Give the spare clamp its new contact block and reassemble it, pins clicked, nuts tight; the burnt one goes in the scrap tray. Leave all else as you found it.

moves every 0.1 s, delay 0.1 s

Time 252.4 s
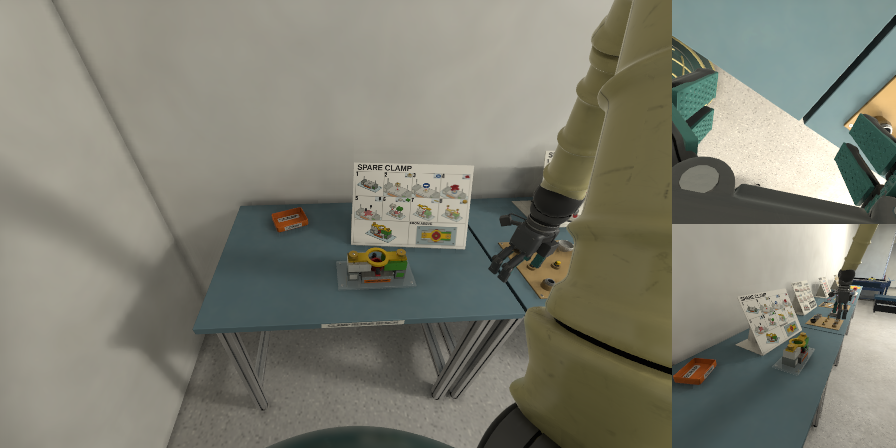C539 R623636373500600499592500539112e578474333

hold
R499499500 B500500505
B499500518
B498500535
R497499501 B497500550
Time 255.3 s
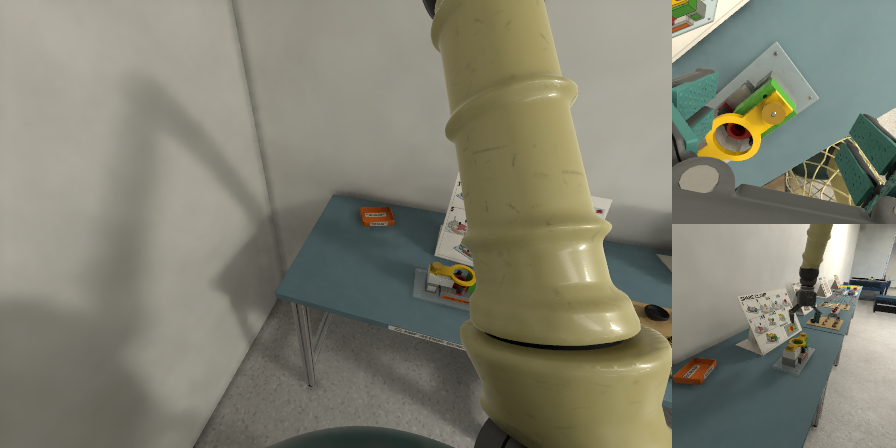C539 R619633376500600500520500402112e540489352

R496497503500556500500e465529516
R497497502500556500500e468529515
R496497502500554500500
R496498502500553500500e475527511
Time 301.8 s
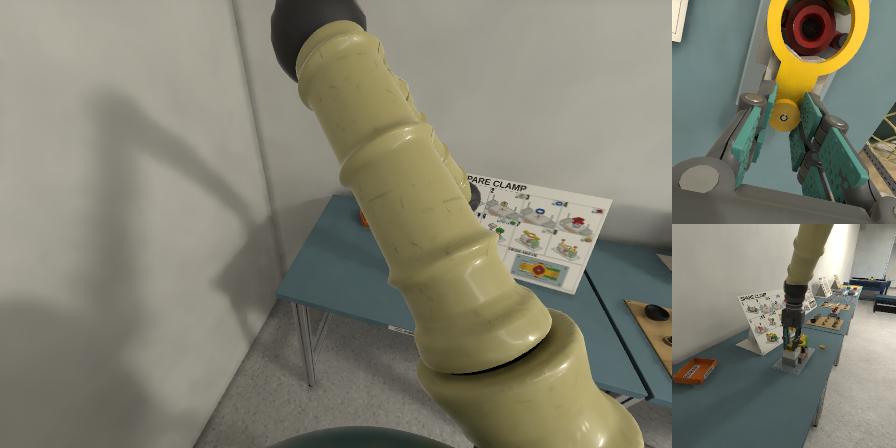C539 R578645387501600501485501401024e499504351

R499498501500443501500e532476495
R499498501500442501500
R499498501500442501500
R499498501500441500500e545474493
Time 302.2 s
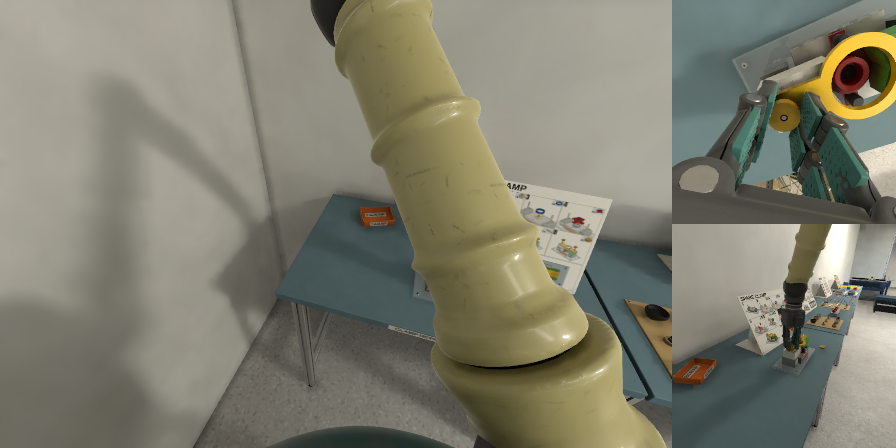C539 R578645386501600500564500423024e512494349

R499498501500440500500
R499498501500441501500e548478491
R499497502500441501500
R499497502500441501500
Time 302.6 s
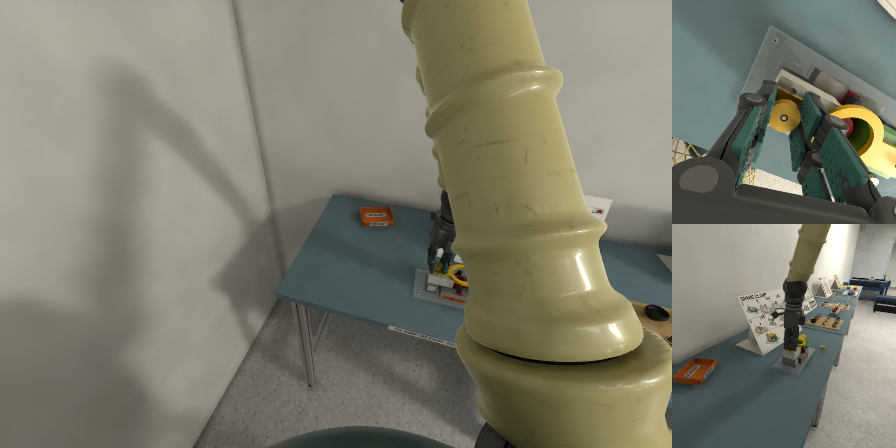C539 R578645386501600500600499500024e530484346

R499497502501441501500e547486491
R499497502501441501500
R499497502501440500500
R499497502501440500500
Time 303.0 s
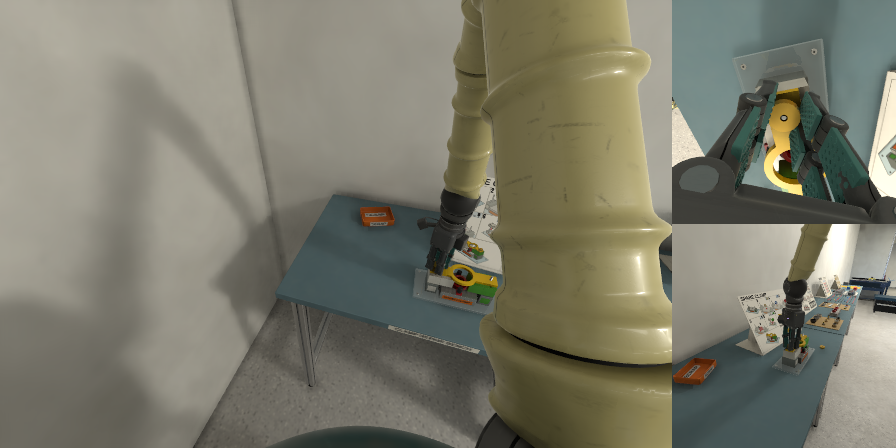C539 R578645386501600500563500577024e548479343

R499497503501452501510
R499497503501475501508
hold
hold
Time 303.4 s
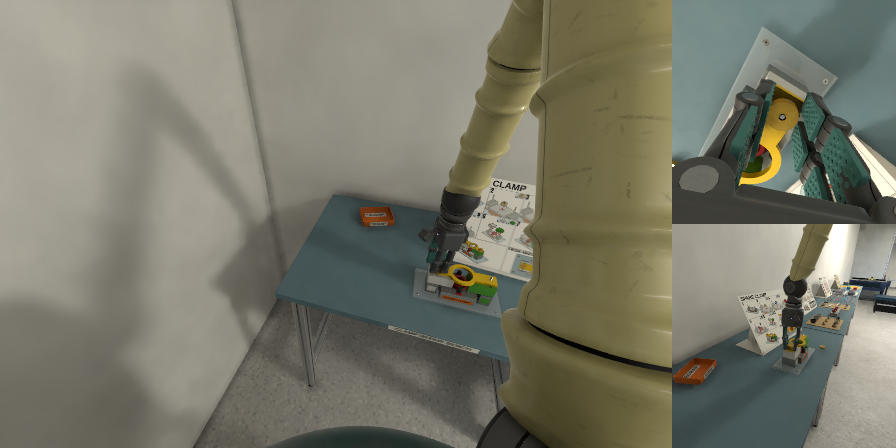C539 R578645387500600500502500600033e561477340

R500499499500512500500e492500501
R499499499500535501500
R499500500500552501500e467504506
R499500500500558500500
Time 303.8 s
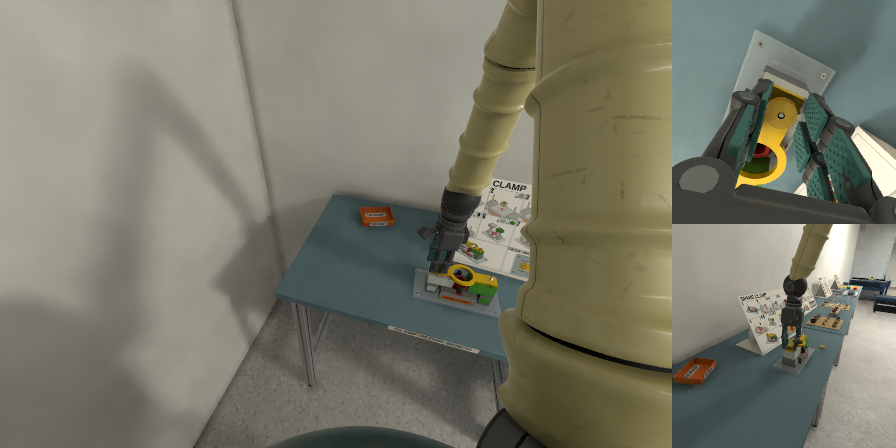C539 R578644387500600500524500597032e558477341

R499500499500559500500
R500500499500559500500
R501500499500559501500e456513509
R500501499500559501500
